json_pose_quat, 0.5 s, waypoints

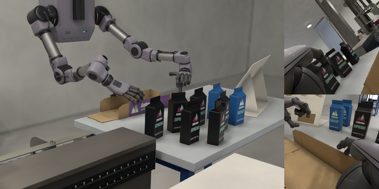R 583 -76 866, -11 54 -84, 94 32 8, 96, tips 15 -38 106, 29 132 105, 5 133 106, -19 133 102, -44 123 85. L 727 166 898, 35 -55 -76, -41 65 -65, 33, tips 15 -13 111, 24 -80 112, 5 -43 74, -11 -40 67, -27 -38 60. Base. Camera 1880 -1417 1354, -65 72 -24, 74 67 3
{"right": {"position": [0.583, -0.076, 0.866], "rotation": [0.208, -0.548, -0.786, -0.197], "gripper": 0.096, "thumb": [0.015, -0.038, 0.106], "index": [0.029, 0.132, 0.105], "middle": [0.005, 0.133, 0.106], "ring": [-0.019, 0.133, 0.102], "little": [-0.044, 0.123, 0.085]}, "left": {"position": [0.727, 0.166, 0.898], "rotation": [0.096, -0.260, 0.902, -0.331], "gripper": 0.033, "thumb": [0.015, -0.013, 0.111], "index": [0.024, -0.080, 0.112], "middle": [0.005, -0.043, 0.074], "ring": [-0.011, -0.040, 0.067], "little": [-0.027, -0.038, 0.060]}, "base": [0.000, 0.000, 0.000]}

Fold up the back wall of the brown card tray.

{"right": {"position": [0.575, -0.075, 0.853], "rotation": [0.228, -0.550, -0.781, -0.188], "thumb": [0.009, -0.040, 0.103], "middle": [0.005, 0.131, 0.108], "ring": [-0.019, 0.134, 0.102], "little": [-0.044, 0.121, 0.086]}, "left": {"position": [0.698, 0.164, 0.870], "rotation": [0.099, -0.264, 0.902, -0.326]}}
